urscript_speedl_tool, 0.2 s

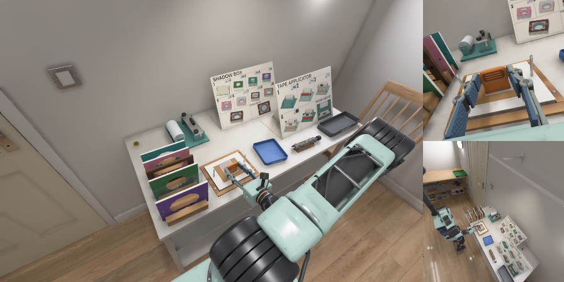R 102 704 512, -48 24 84, 87 0 50, 57. Base. Head -29 46. Camera 768, 0 72 70, 100 0 0

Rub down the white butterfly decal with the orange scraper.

speedl(in_tool([0.000, 0.000, 0.000, 0.00, 0.00, 0.00]), a=5)
rq_move(172)
set_base([0.000, 0.000, 0.00])
set_head([0.00, 0.00])
